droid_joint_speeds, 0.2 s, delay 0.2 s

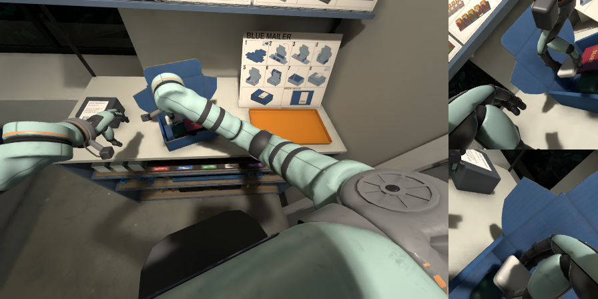R joints 56 13 -34 95 54 -120 88, 555 -15 102, 0 0 -100, 100 5 0, 39, tips 12 13 104, 17 64 105, 3 64 105. L joints 55 62 -47 127 57 -76 76, 506 138 147, 24 -10 -97, -89 37 -25, 66, tips 13 0 104, 18 -78 105, 4 -79 105. Torso joints 223. Base. Camera 139 -27 530, 45 -23 -86, -37 -93 6

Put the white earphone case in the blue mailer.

[-0.14, 0.04, -0.17, -0.10, -0.27, 0.40, -0.12, 0.71, 0.000, 0.000, 0.000, 0.000, 0.000, 0.000, 0.000, 0.000, 0.000, 0.00, 0.00, 0.00, 0.00, 0.00, 0.00, 0.00, 0.19, 0.000, 0.000, 0.000, 0.000, 0.000, 0.000, 0.000, 0.000, 0.000, 0.000, 0.000, 0.000, 0.00]
